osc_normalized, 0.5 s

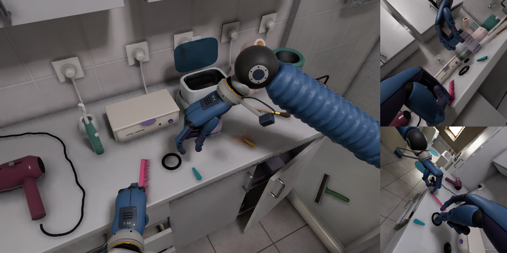R 610 38 102, 1 4 -100, 31 95 4, 0, tips 22 51 143, 23 91 142, 7 34 81, -9 31 71. L 594 220 16, 53 -24 -81, -74 35 -58, 0, tips 22 -47 90, 15 -43 143, 7 -35 80, -9 -31 70. Camera 301 267 599, 57 -35 -74, -52 -86 1

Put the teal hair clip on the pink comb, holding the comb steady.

[-0.027, -0.033, -0.187, 0.010, -0.011, 0.292, 1.00, 0.000, 0.000, 0.000, 0.000, 0.000, 0.000, 0.000, 0.000, 0.000, 0.000, 0.000, 0.000, 0.002, -0.001, -0.002, 0.000, 0.000, 0.000, 1.00, 0.000, 0.000, 0.000, -0.001, 0.006, -0.002, 0.000, 0.000, 0.000, 0.000, 0.000, 0.000]
